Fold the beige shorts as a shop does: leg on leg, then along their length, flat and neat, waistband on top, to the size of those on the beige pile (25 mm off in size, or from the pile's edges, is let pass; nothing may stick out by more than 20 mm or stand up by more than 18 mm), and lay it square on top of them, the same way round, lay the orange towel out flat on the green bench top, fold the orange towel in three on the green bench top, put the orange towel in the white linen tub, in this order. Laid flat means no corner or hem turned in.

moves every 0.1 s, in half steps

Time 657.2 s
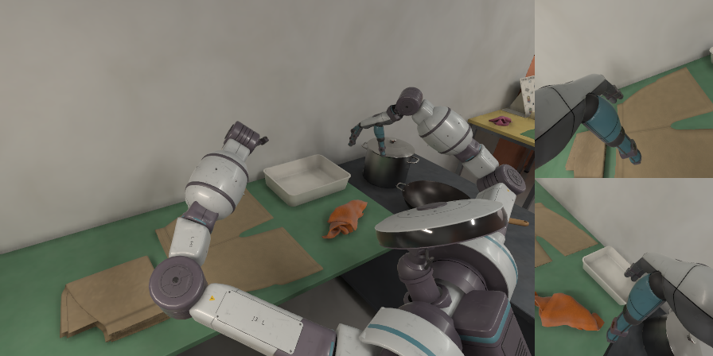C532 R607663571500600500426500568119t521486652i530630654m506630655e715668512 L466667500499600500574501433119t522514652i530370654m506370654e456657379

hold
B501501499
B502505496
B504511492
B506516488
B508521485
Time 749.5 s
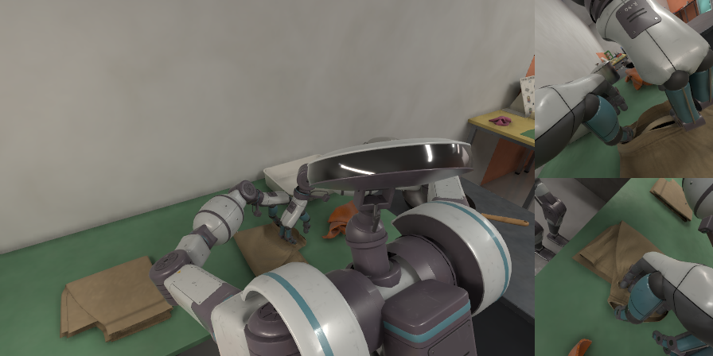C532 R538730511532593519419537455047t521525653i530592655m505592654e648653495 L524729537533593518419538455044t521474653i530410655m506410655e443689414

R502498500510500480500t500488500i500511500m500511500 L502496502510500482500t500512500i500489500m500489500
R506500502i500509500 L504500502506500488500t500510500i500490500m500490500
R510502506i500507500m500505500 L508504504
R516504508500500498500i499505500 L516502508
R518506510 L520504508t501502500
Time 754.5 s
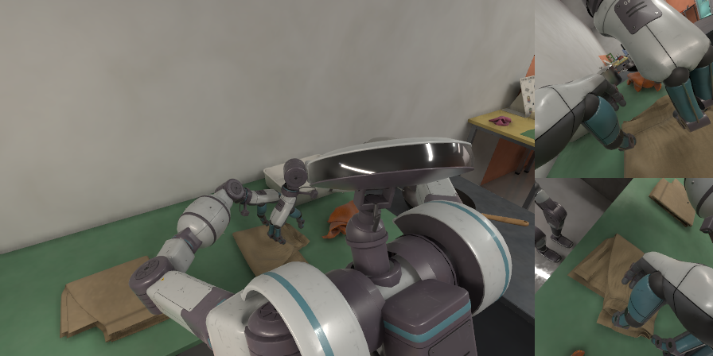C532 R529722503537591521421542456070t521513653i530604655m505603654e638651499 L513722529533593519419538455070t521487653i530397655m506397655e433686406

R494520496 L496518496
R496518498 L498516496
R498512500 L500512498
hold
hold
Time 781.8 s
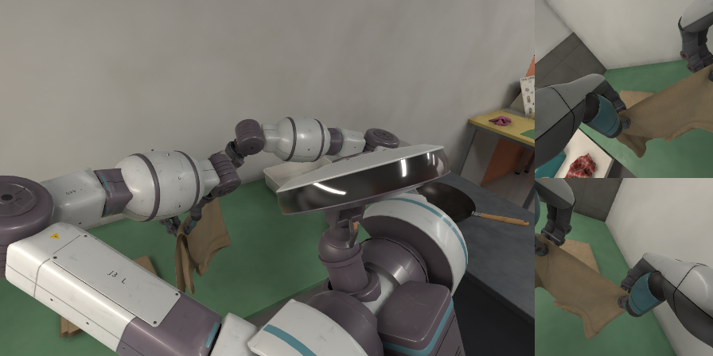C532 R457669491494600501403494523004t521548651i530572654m506573654e595635510 L444668442494600501597506477002t524450651i527426654m506429653e406588345

R475498458502520498500e454488505 L444500469500518498500e471510414
R477500456500518498500 L444498469500518498500t501476489e475514416
R479500456500518500500 L447498467500518498500e477518414
R477500456500518498500 L447500467500518498500e481518414
R477498454500518498500 L447500467500520498500e485520414
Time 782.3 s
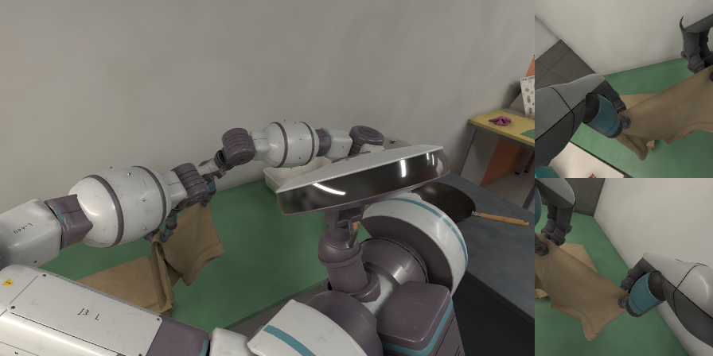C532 R450670478495600502409495541004t521548651i530572654m506573654e582633511 L428668433496600501591504459002t524450651i527426654m506429653e400592323

R475498452500520498500 L445498467500520498500e487520412
R477500448500520498500 L445498465500520498500e489524412
R477498446500520498500 L445498465500520498500e493524414
R477500444500520498500 L447500465500520498500e497524418
R477500444500520498500 L449500465500520498500
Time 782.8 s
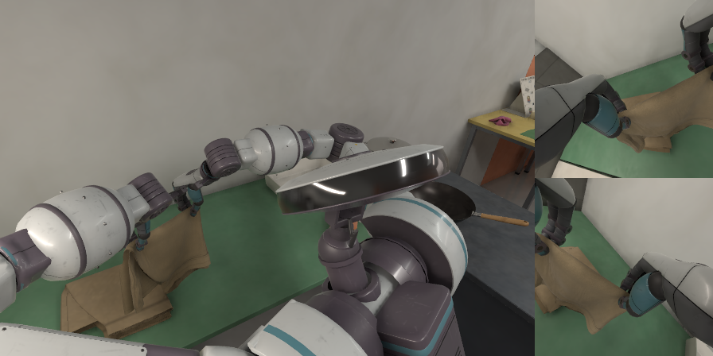C532 R444670465497600502418497557004t520548651i530572654m506573654e564630510 L414668424498600501582502443002t525450651i527426654m506429653e398598301

R477498444500520498500i499480492 L449498465500520498500
R477500446498520496500 L449500465500520498500
R477500446498520496500e422488481 L451500467500518498500e507522436
R477500446500518498500m500489496e426486479 L455500467500518498500e509520440
R479500448500516498500e428490477 L456500469500516500500e509518446
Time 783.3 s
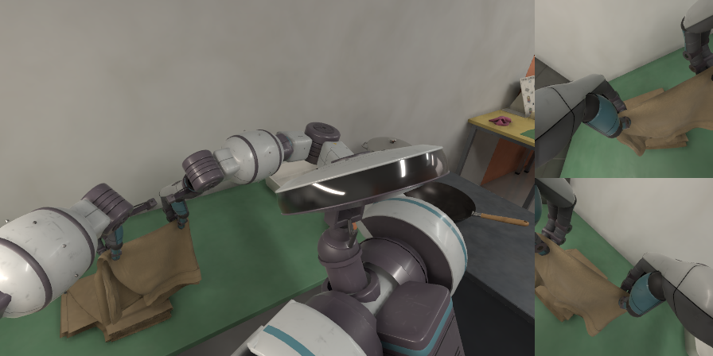C532 R438670450499600501429499571004t519548651i528572654m506573654e544628505 L401668416499600501570501429001t525450651i527427654m506429653e399604283

R479500450500516498500e430494475 L458500469498516500500e509518452
R479500452500516498500t506527489i501480492m501489495e434492473 L460500471498514500500e511514458
R479498456500514500500e442472473 L462498473500514498500
R481500458500512500500e452452473 L466500475500512498500
R483500462500510500500i498480492e456446471 L470500476500510500500
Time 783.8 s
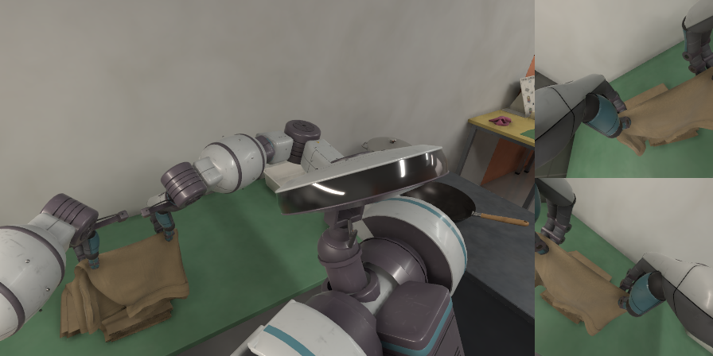C532 R432670438500600500439500579004t520548651i531571654m506573654e528623499 L391669408500600500560500420001t525450651i527427654m506429653e401608272

R483500466500510500500e462446473 L472498480500508500500
R484504470500508498500e466464477 L474502480500508500500
R484500472500508500500e468462475 L474500484500508500500
R484504472500508500500t506528488e472460478 L476504482500506500500
R486502474500506500500e472468478 L478502482500506500500
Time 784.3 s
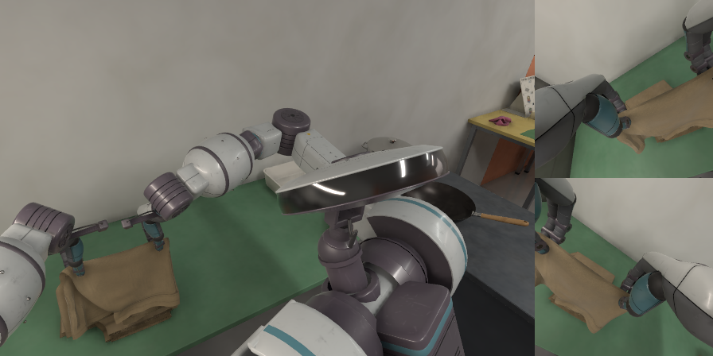C532 R427671429500600501446500584004t519547651i529571654m506573654e519611492 L384669403500600500554500416001t525450651i527427654m506429653e403612266

R486500476500504500500 L480500484
R488502480500504500500 L482502486500504500500
R490504482500504500500 L484502488500504500500
R494502490 L490502492
hold
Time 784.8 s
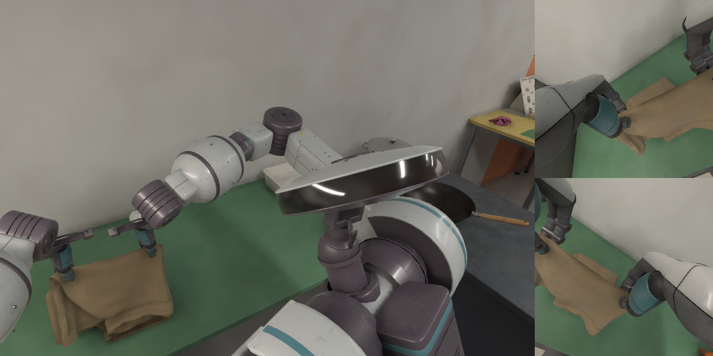C532 R424671424500600501449499586004t519547651i529571654m506573654e513610487 L380670400500600500551500414001t525450651i527427654m506429653e404614263

L500498500
hold
R502500500
hold
hold
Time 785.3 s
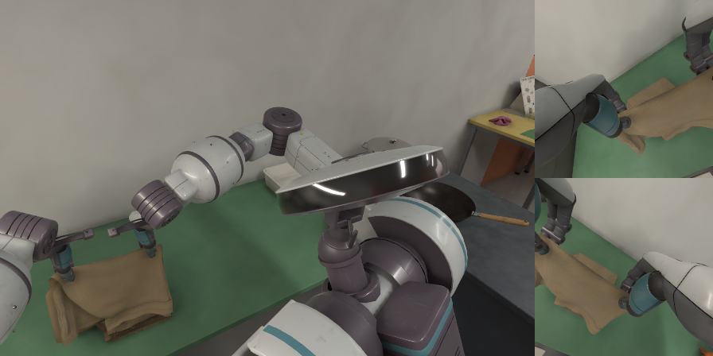C532 R424671424500600501449499586004t519547651i529571654m506573654e513610487 L380670400500600500551500414001t525450651i527427654m506429653e404614263

hold
hold
hold
hold
hold
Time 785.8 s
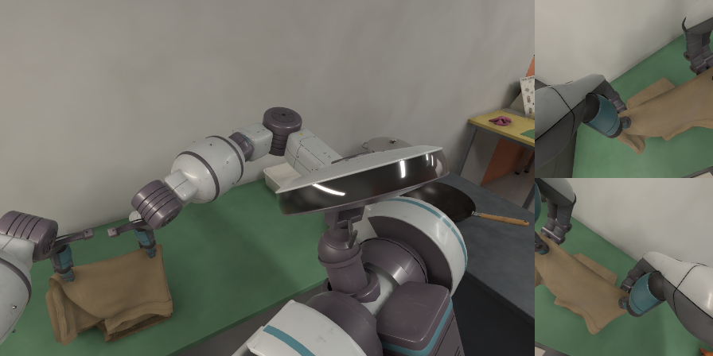C532 R424671424500600501449499586004t519547651i529571654m506573654e513610487 L380670400500600500551500414001t525450651i527427654m506429653e404614263

hold
hold
hold
hold
hold
hold
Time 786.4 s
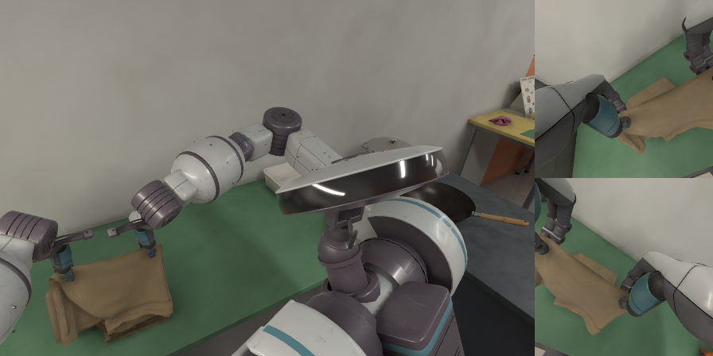C532 R424671424500600501449499586004t519547651i529571654m506573654e513610487 L380670400500600500551500414001t525450651i527427654m506429653e404614263

hold
hold
R504500500 L500500500
R506506496e502492500 L502508494
R508514490e498488496 L506514490
R508520488e498482494 L506518488
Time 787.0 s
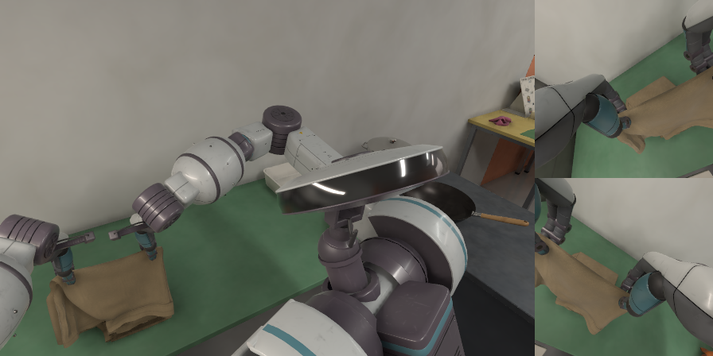C532 R425673423500600501449499586004t519547651i529571654m506573654e512609487 L381672399500600500551500414001t525450651i527427654m506429653e404614262

R506522492498500498500e500484496 L504520492
R504522498e500492498 L502524496
R502522502e498506500 L502524500
R502524504 L500524504
R500524508 L496524506
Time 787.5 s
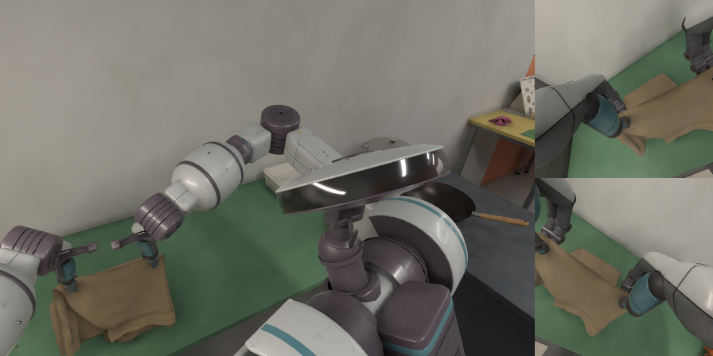C532 R425680422500600500449500586004t519547651i529571654m506573654e512608486 L381678398500600500551500414001t525450651i527427654m506429653e404616261

R496524514498500498500 L492524512498500498500
R492526518 L490526518496500498500
R490528522496500498500 L488526522496498498500
R488528524496500498500 L488528524496498498500
R488526526494500498500 L486526526496500498500
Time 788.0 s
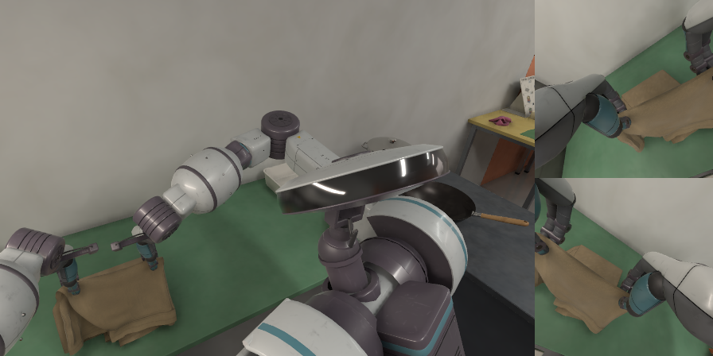C532 R422686427502600498449503586004t519547651i529571654m506573654e512613488 L379685403502600497551496414001t525450651i527427654m506429653e401617267

R488528526494500498500e512518512 L484526526496500498500
R486528530494500496500e512516512 L484528528494500498500e485492544
R483528534494500496500e512522512 L481530532492500498500
R481530536492498496500e512528512 L479528536492498496500
R479532540492500496500e512544514 L479530540492498496500
